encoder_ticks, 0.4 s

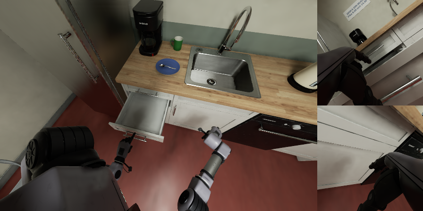R joints 28 -15 56 163 44 -167, 635 6 722, 7 7 -99, 100 -2 7, 96, tips 15 -12 123, 26 105 124, 5 106 125, -16 106 122, -40 102 103. L joints -55 1 90 -131 -56 154, 145 305 718, 56 44 -70, -55 -44 -71, 71, tips 15 12 123, 26 -105 124, 5 -44 74, -11 -40 66, -27 -38 60. Torso joints 423. Base. Camera 200 54 1519, 30 40 -86, 80 -60 0
2370,1877,2684,3898,2549,145,96,15,-12,123,26,105,124,5,106,125,-16,106,122,-40,102,103,1424,2054,3077,552,1409,3803,71,15,12,123,26,-105,124,5,-44,74,-11,-40,66,-27,-38,60,423,0,0,2048

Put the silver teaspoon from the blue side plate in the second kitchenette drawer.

2370,1877,2684,3897,2549,145,96,15,-12,123,26,105,124,5,106,125,-16,106,122,-40,102,103,1386,2058,3159,580,1437,3761,54,15,-1,124,25,-93,126,5,-43,74,-11,-40,66,-27,-37,60,423,0,0,2048
